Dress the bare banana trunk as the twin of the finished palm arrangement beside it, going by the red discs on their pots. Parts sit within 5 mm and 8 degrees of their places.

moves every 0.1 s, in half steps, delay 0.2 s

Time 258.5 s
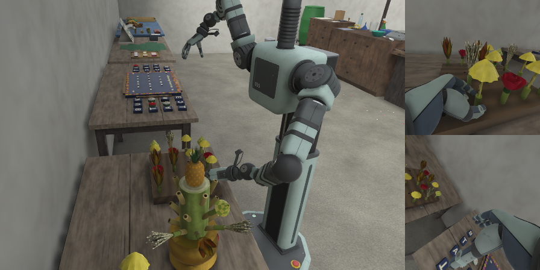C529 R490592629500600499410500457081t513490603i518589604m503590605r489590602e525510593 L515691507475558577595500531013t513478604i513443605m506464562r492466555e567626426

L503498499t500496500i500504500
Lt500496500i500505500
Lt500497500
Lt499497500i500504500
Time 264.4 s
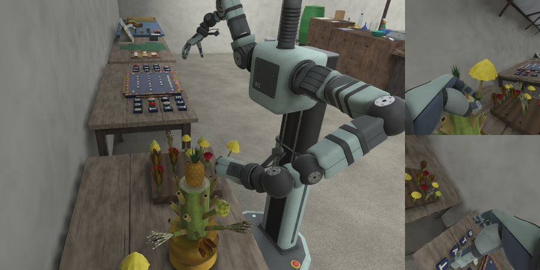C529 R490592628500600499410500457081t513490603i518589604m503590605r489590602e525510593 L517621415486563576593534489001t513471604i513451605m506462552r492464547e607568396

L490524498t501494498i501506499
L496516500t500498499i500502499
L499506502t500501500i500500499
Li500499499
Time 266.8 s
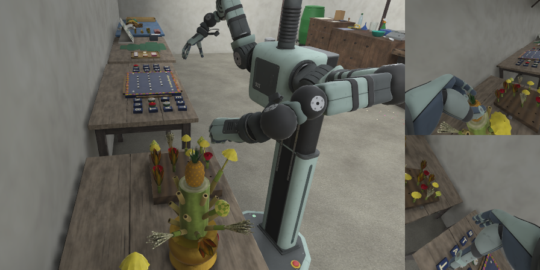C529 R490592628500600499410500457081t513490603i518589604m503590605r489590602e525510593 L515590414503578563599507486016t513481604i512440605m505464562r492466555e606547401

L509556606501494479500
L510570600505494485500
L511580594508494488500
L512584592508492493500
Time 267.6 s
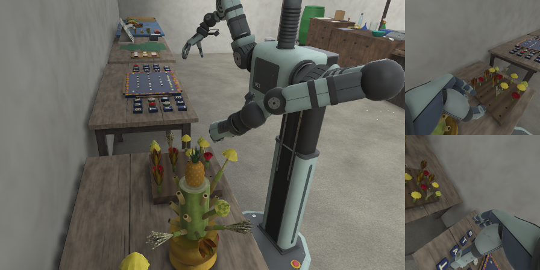C529 R490592628500600499410500457081t513490603i518589604m503590605r489590602e525510593 L519622459514571569599484496016t513481604i512440605m505464562r492466555e596550399

L505592578509486504500
L505594578509486504500
L504598580509484504500
L501598578507484508500
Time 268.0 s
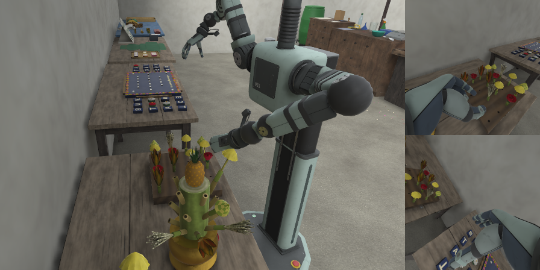C529 R490592628500600499410500457081t513490603i518589604m503590605r489590602e525510593 L519640475507567574599485504016t513481604i512440605m505464562r492466555e579561399

L497596576508482511500
L496596578508482511500
L493596579506482512500
L490592577505480513500
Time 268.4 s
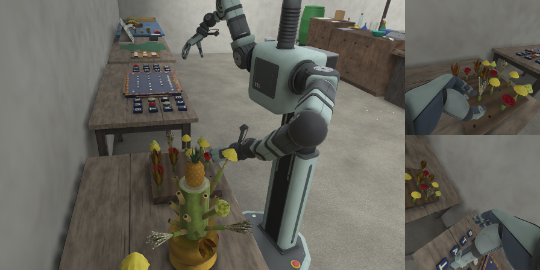C529 R490592628500600499410500457081t513490603i518589604m503590605r489590602e525510593 L519661492494562578598490515016t513481604i512440605m505464562r492466555e563589405

L486586575505482513500
L485580573503484512500
L484566566500486509500
L483552558499492506500e500566571
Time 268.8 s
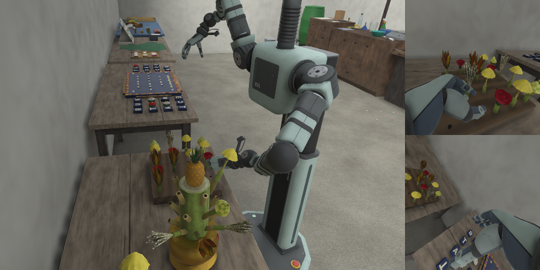C529 R490592629500600499410500457081t513490603i518589604m503590605r489590602e525510593 L515679509479559578596498527016t513481604i512440605m505464562r492466555e559617422

L485540550
L487532540499498502500
L490522531500498500500
L494516522
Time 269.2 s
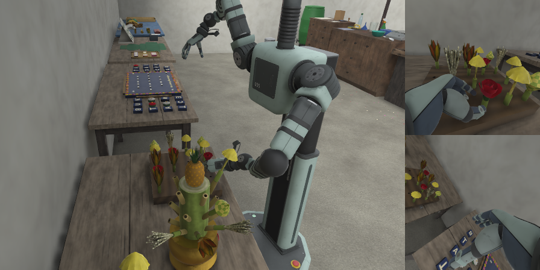C529 R490592629500600499410500457081t513490603i518589604m503590605r489590602e525510592 L511690521474558577595500531016t513481604i512440605m505464562r492466555e558628436

L498508513
hold
hold
hold
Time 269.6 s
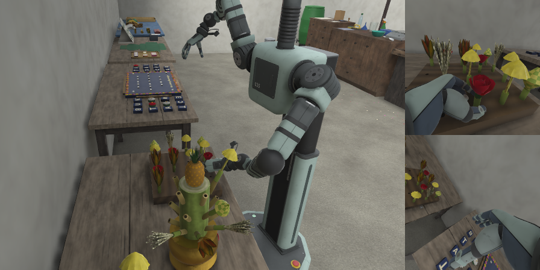C529 R490592629500600499410500457081t513490603i518589604m503590605r489590602e525510592 L511691524474558577595500531016t513481604i512440605m505464562r492466555e558629439

hold
hold
L502500496
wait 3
L503498499t500497500i500503500
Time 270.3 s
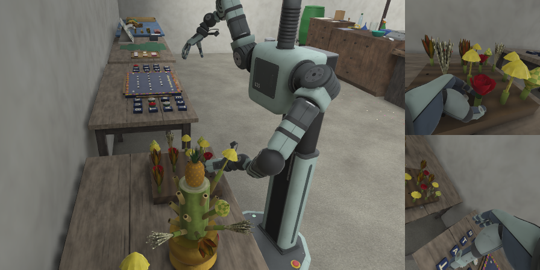C529 R490592629500600499410500457081t513490603i518589604m503590605r489590602e525510592 L511691523474558577595500531016t513481604i512440605m505464562r492466555e558629439

Li501504500
Lt500499500i500501500
Lt500498500i500503500
Lt500497500i500505500
Li500505500
Lt499496500i500505500
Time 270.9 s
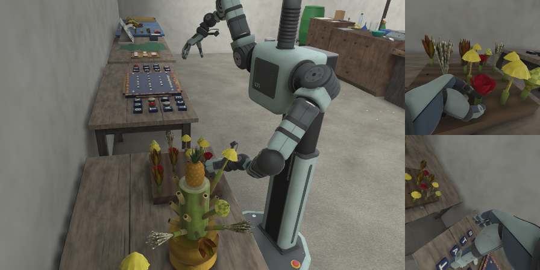C529 R490592629500600499410500457081t513490603i518589604m503590605r489590602e525510592 L511691523474558577595500531011t513478604i513444605m505464562r492466555e558629439

Li500505500
Lt500497500i501505500
Lt500497500i501506500
Lt500499500i500502499
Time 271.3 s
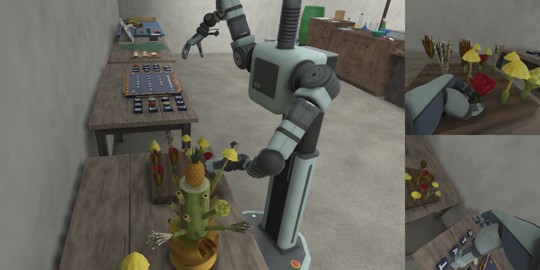C529 R490592629500600499410500457081t513490603i518589604m503590605r489590602e525510592 L511691523474558577595500531005t512475604i513450606m505464562r492466555e558629439

Lt501495499i501506498m500500499r500500499
Lt501490497i501509496m500500497r500500497
L503496499
L503480499t501489497i501510497
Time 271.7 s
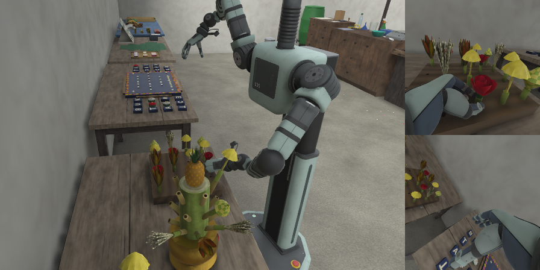C529 R490592629500600499410500457081t513490603i518589604m503590605r489590602e525510592 L511691523475558577595500531004t513474604i514452605m505463561r492466554e558629439

L503462499t501490497m500500497r500500498
L504444497500498500500r500500498
L506430492496496498500m500500497r500500498
L511424477488486488500e495472469
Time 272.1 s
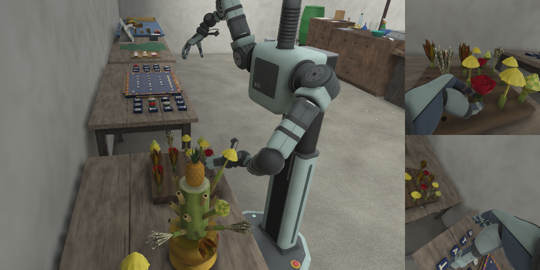C529 R490592629500600499410500457081t513490603i518589604m503590605r489590602e525510592 L511684523474558577595500532002t512473604i513452606m505463558r492466551e556626436

L520426458481474475500m500500497r500500498
L528440436480470468500
L528456423483470465500
L520474421491474473500m500499498r500499498e557496445
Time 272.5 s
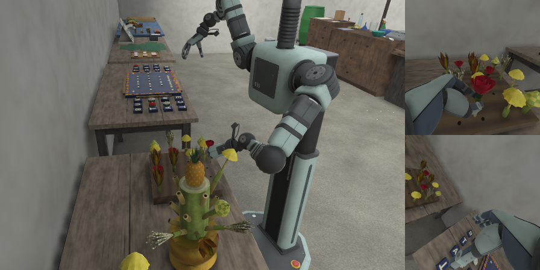C529 R490592629500600499410500457081t513490603i518589604m503590605r489590602e525510593 L514669514473571565588490547002t512472604i513452605m505463555r492466549e555620429

L515490423499480484500e599518445
L515496423503482488500e631528452
L515500408509484495500e639504451
L514508387514486507500m500500499r499499500e627460439
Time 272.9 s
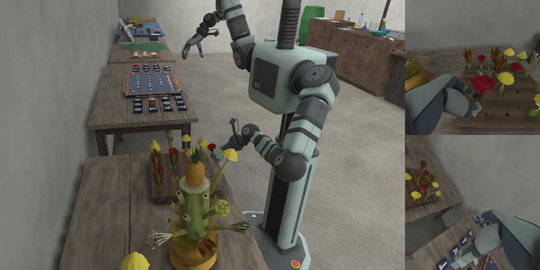C529 R490592628501600499410500457081t513490603i518589604m503590605r489590602e525510592 L518666497474577559576478561002t512472604i513453605m505462553r492465547e575622417

L514506378520490518500e613434439
L513498371519492529500e608426450
L516486373517492539500
L518472378513492546500
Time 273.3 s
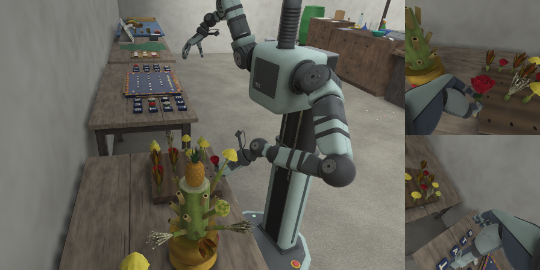C529 R490592628501600499410500457081t513490603i518589604m503590605r489590602e525510593 L520667472461565565573479565002t512472604i513453605m505462553r491464547e601610405

L521458386507492550500
L523446391502490552500
L523438400496488551500
L522432411491486547500
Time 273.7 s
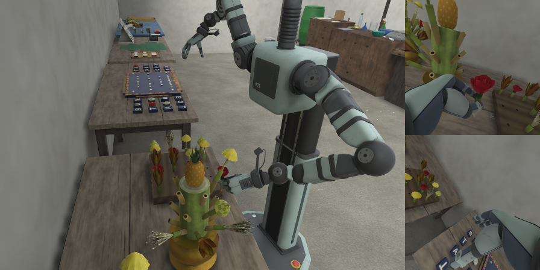C529 R490592628500600499410500457081t513490603i518589604m503590605r489590602e525510593 L523658446437543565572501569002t512472604i513453605m505462553r491464547e615598402

L522432422489484541500
L520434430487484536500
L517442442488484530500
L513450453489484523500
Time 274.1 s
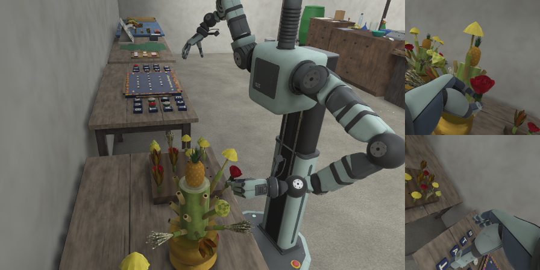C529 R490592628500600499410500457081t513490603i518589604m503590605r489590602e525510593 L527643428420526555560528575002t512472604i513453605m505462553r491464547e620593402

L506462463491486520500
L499476469490486515500
L498488481495490511500
L499496493
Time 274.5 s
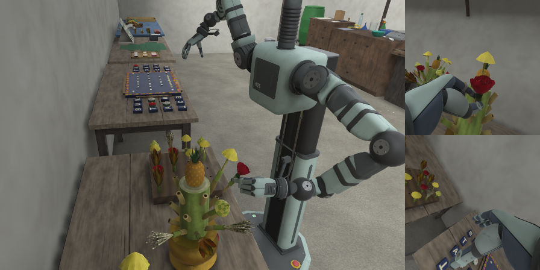C529 R490592628500600499410500457081t513490603i518589604m503590605r489590602e525510593 L528634418412517544547542578002t512472604i513453605m505462553r491464547e620593402

hold
hold
Lt502492498
hold
hold
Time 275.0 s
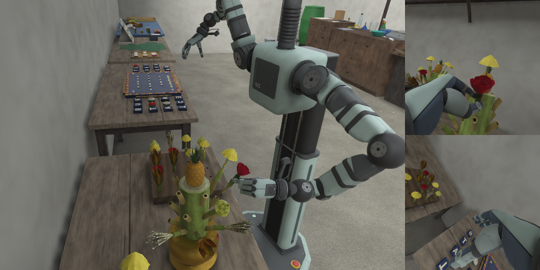C529 R490592628500600499410500457081t513490603i518589604m503590605r489590602e525510593 L528633417411515542544544578002t512472604i513453605m505462553r491464547e619594402

L501498503
hold
L501500503
hold
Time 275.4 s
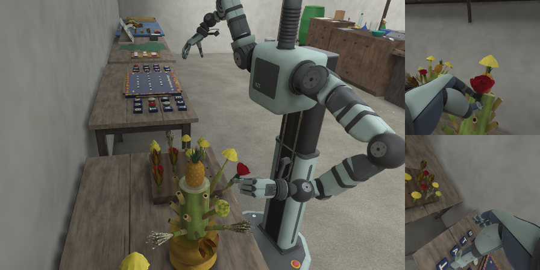C529 R490592628500600499410500457081t513490603i518589604m503590605r489590602e525510593 L528633417411515542545543578002t513472604i513453605m505462553r491464547e619594402

hold
L495506497497500501500
L488514497e495522506
L488516497499500502500
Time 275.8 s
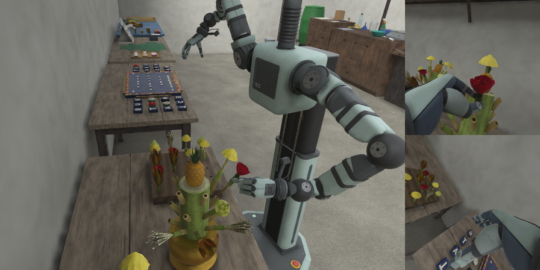C529 R490592628500600499410500457081t513490603i518589604m503590605r489590602e525510593 L527634417411516542545544578002t513472604i513453605m505462553r491464547e619595402

L492514498
L492508498
L494508499
L496508500
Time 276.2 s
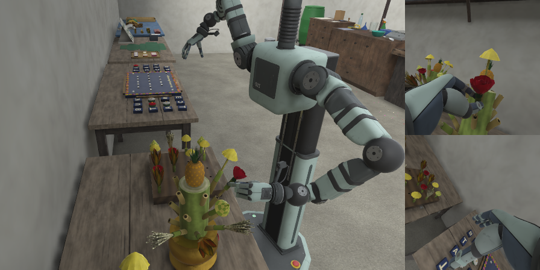C529 R490592628500600499410500457081t513490603i518589604m503590605r489590602e525510593 L525637417411515542544545578002t513472604i513453605m505462553r491464547e617599403

L496508500
hold
hold
hold
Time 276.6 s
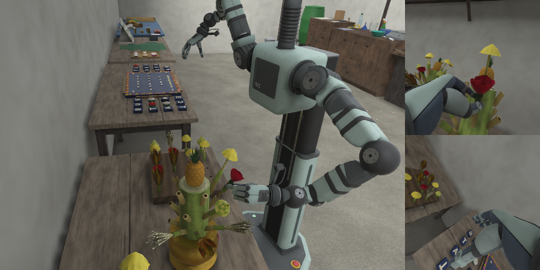C529 R490592628500600499410500457081t513490603i518589604m503590605r489590602e525510593 L523639416411515542544545578002t513472604i513453605m505462553r491464547e616601403

hold
L495508497
L487518496
L484522497
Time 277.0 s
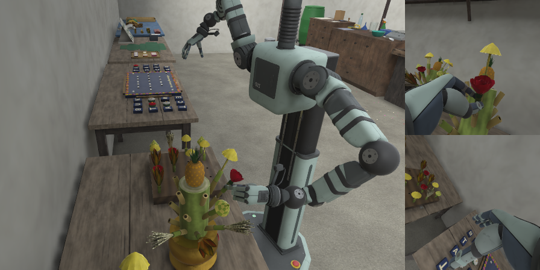C529 R490592628500600499410500457081t513490603i518589604m503590605r489590602e525510593 L523639416411515542544545578002t513472604i513453605m505462553r491464547e616601403

L486522498t502494498i501506497
L489514499t500498499i500502499
L496506500t500501500i500499500
hold
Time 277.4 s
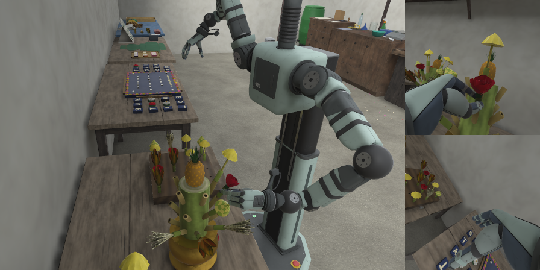C529 R490592628500600499410500457081t513490603i518589604m503590605r489590602e525510593 L519644415411515542544545578002t513472604i514453605m505462553r491464547e613605404

Lt500501500i500499500
Li500499500
Lt500503500i500497500
Lt500507500i499491500m500501502r500501502
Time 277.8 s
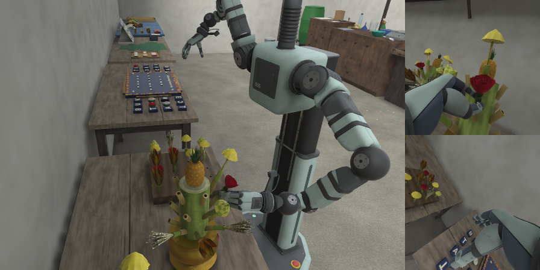C529 R490592628500600499410500457081t513490603i518589604m503590605r489590602e525510593 L519644415411515542544545578005t513474604i513451605m505462553r491464547e613606404

Lt500509500i499490500m500500504r500501504
Lt500506500m500501507r500501504
Lt500502500r501501505
L504498500t500499500m500499503r501501504
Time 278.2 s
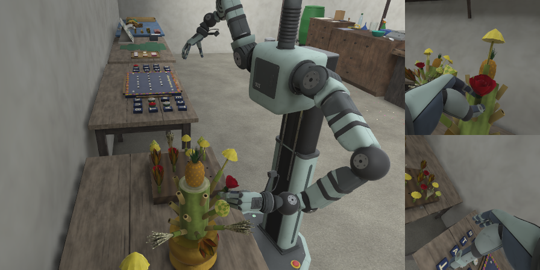C529 R490592628500600499410500457081t513490603i518589604m503590605r489590602e525510593 L519644416411515542544545578016t513481604i513443605m505463555r491465550e613606404

L520496492m500500502r500501504
L538496485m500500502r500500502
L551504487502502496500m500500502
L555516495503506493500m500500502
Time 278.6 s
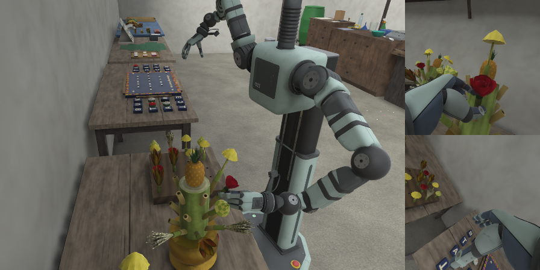C529 R490592628501600499410500457081t513490603i518589604m503590605r489590602e525510593 L523644414411515542544545578017t513481604i513441605m505463560r492466555e615604404

L542542524509510482500
L523568555514516471500
L505574578517518464500m500500501
L494570592522518459500
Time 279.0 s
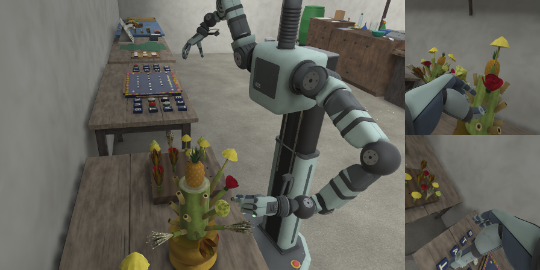C529 R490592628500600499410500457081t513490603i518589604m503590605r489590602e525510593 L531651417415522548553536577017t513481604i513441605m505463562r492466555e618601404

L480560599521518457500e492502498
L465548601518516453500
L448536599513514455500
L430526595509512458500
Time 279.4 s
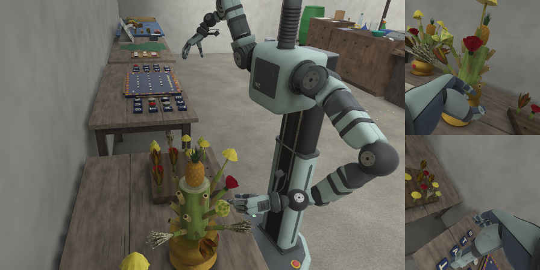C529 R490592628500600499410500457081t513490603i518589604m503590605r489590602e525510593 L529666437431537562569506572017t513481604i513441605m505463562r492466555e615602403

L413516585501510465500
L403510569493508472500e413536510
L393508558485506480500e402540520
L388510549480504486500
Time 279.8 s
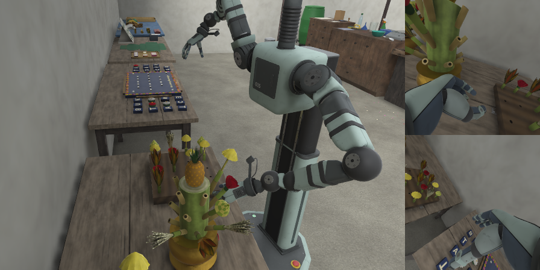C529 R490592628500600499410500457081t513490603i518589604m503590605r489590602e525510593 L510672458451553569572481566017t513481604i513441605m505463562r492466555e599609404

L388512540477502493500
L384516534476502500500
L393522529475502501500
L404528525476502504500e415526562
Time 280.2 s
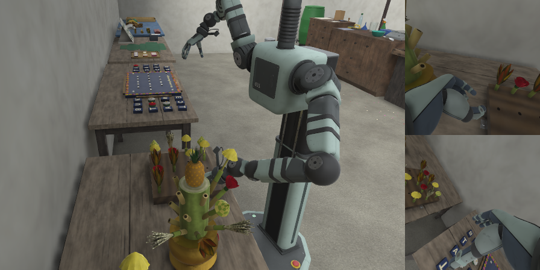C529 R490592628500600499410500457081t513490603i518589604m503590605r489590602e525510593 L488675466456565561573486567017t513481604i513441605m505463562r492466555e575616412

L422536525482502505500e433528566
L441542527488500503500
L458540529
L475538526497500501500
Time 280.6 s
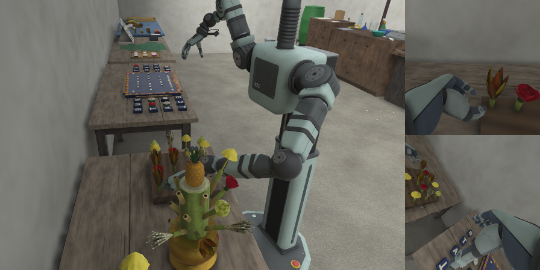C529 R490592629500600499410500457081t513490603i518589604m503590605r489590602e525510593 L468682472455573551574498567017t513481604i513441605m505463562r492466555e560621426

L483530521
L489522515
L496512509
hold
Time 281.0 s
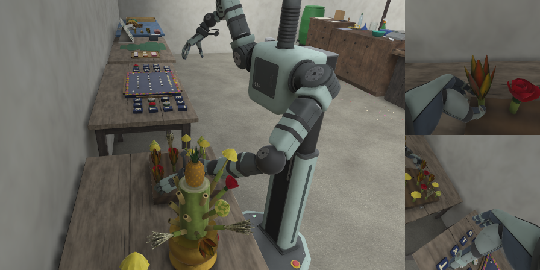C529 R490592629500600499410500457081t513490603i518589604m503590605r489590602e525510593 L462690477455574550574500567017t513481604i513441605m505463562r492466555e555624435

hold
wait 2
L502498496
hold
L502498496
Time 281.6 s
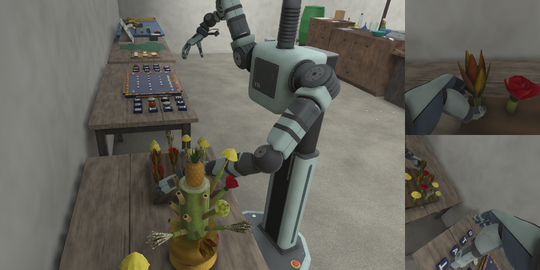C529 R490592628500600499410500457081t513490603i518589604m503590605r489590602e525510593 L461691478455574550574500567017t513481604i513441605m505463562r492466555e554624435

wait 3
Lt500498500i500503500
hold
Lt500493499i501507498m500500498r500500498
Lt500499500i500502500m500500501r500500501
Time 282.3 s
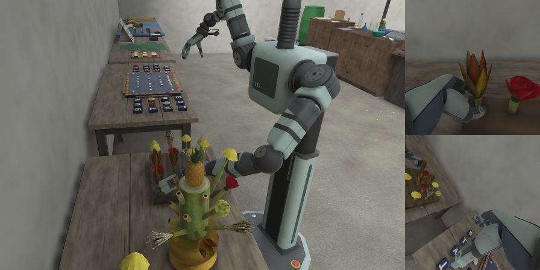C529 R490592629500600499410500457081t513490603i518589604m503590605r489590602e525510593 L461691478455574550574500567015t513480604i513442605m505463562r492466555e554624435

Lt500497500i500504500m500500501r500500501
Lt500498501m500500501r500500501
Li500504500
Lt499497500i500504500
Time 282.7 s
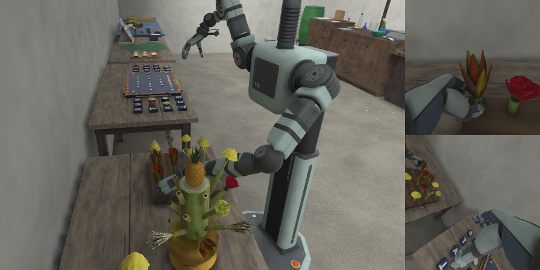C529 R490592629500600499410500457081t513490603i518589604m503590605r489590602e525510593 L461691478455574550574500567009t513477604i513446605m505464563r492466556e554624435

Lt499495500i500504500
Lt500495500i501504500
Lt500499500i500501500
Lt501496498i501505498m500500499
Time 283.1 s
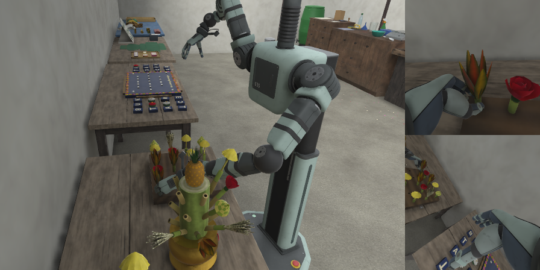C529 R490592629500600499410500457081t513490603i518589604m503590605r489590602e525510593 L461691478455574550574500567005t512473605i513449606m505463562r492466555e554624435

Lt501492497i501509497m500500497r500500497
L504496500t501491497i501510497
L504480500t501490497m500500497
L503462499m500500497r500500498
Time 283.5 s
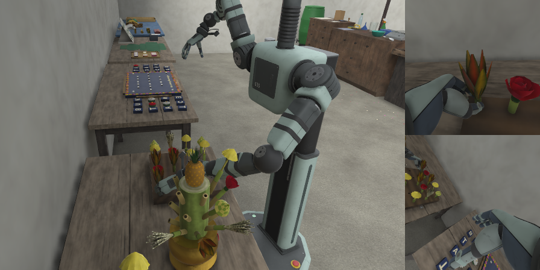C529 R490592629501600499410500457081t513490603i518589604m503590605r489590602e525510593 L461691478455574550574500567003t513473604i513451605m505463560r492466553e555624435

L503444499502498501500r500500498e505486476
L505432498504496497500m500500497r500500498e508486473
L516422499513486491500
L529416496526476483500m500500497r500500498
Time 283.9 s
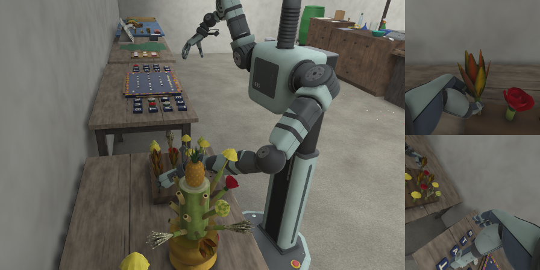C529 R490592628500600499410500457081t513490603i518589604m503590605r489590602e525510593 L462678478454573550572497569002t513472604i513452605m505463557r492466551e556621429

L542418491534474481500
L558424485539476483500e551520482
L581440474542484491500m500500498r500499498e579522469
L601458464541494502500e606508449
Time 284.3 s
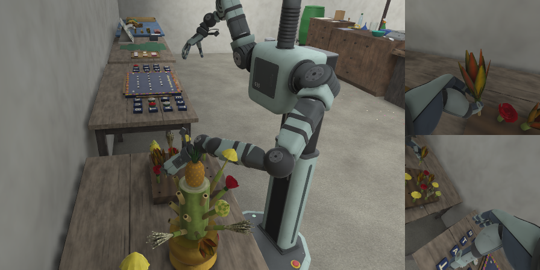C529 R490592629501600499410500457081t513490603i518589604m503590605r489590602e525510593 L470663477453567558558473577002t513472604i513452605m506463555r492466549e563622424

L611480458535504515500e640492438
L614498452525510527500e660478448
L607508447512510539500m500499499r500499499e656468466
L604516439501508545500e640462480
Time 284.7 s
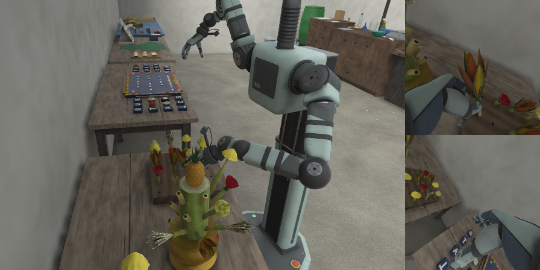C529 R490592628500600499410500457081t513490603i518589604m503590605r489590602e525510593 L492657468449546573561460568002t513472604i513452605m506463553r492465548e592621412

L597516431490502548500
L591516426483496550500
L583512424478488547500
L574508424474482545500
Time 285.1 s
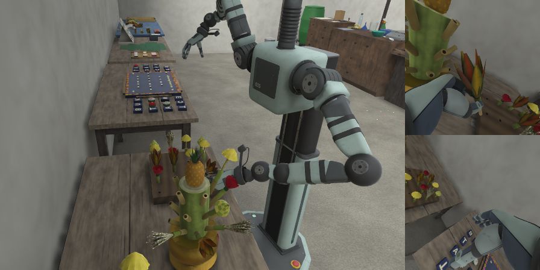C529 R490592628500600499410500457081t513490603i518589604m503590605r489590602e525510593 L513659454438530573572486567002t513472604i513452605m506462552r492464547e617613409

L566504427474476541500e539510525
L557498432474472536500e532520531
L550492433476468533500e525526532
L542486436477464529500
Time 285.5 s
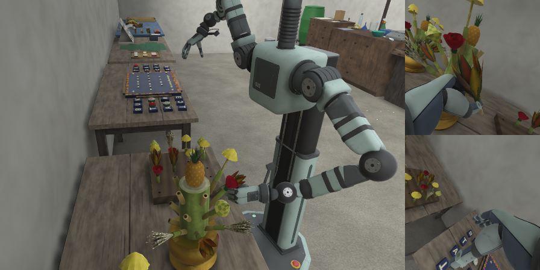C529 R490592628500600499410500457081t513490603i518589604m503590605r489590602e525510593 L528659436418520554557524579002t513472604i513452605m506462552r492464547e626613414

L533484440482462525500
L524484445485462522500
L512488457487466518500
L502492468491472514500
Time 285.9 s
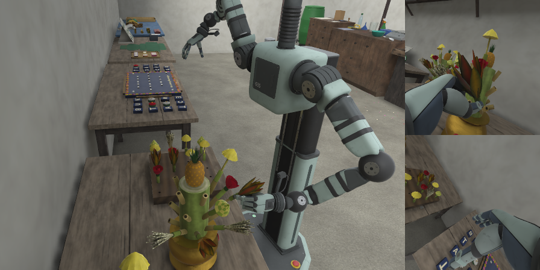C529 R490592628500600499410500457081t513490603i518589604m503590605r489590602e525510593 L533655424405511531532541585002t513472604i513452605m506462552r492464547e628619420

L500496482497484507500
hold
hold
hold
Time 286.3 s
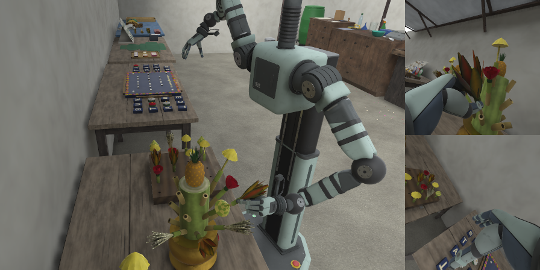C529 R490592628500600499410500457081t513490603i518589604m503590605r489590602e525510593 L533654419402506518518547587002t513472604i513452605m506462552r492464547e627624424

hold
hold
L499500502
Lt500492498i501509497
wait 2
L492506498495494502500
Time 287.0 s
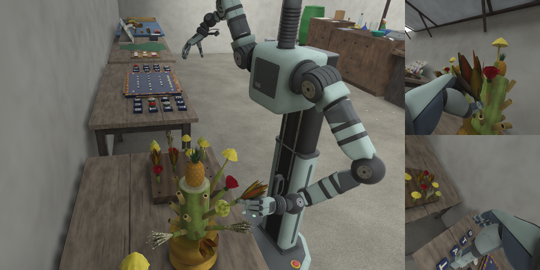C529 R490592628500600499410500457081t513490603i518589604m503590605r489590602e525510593 L533654419402506518518546587002t513472604i513452605m506462552r492464547e627624424

L484510497490488502500
L484510497
L487510498
L490508498
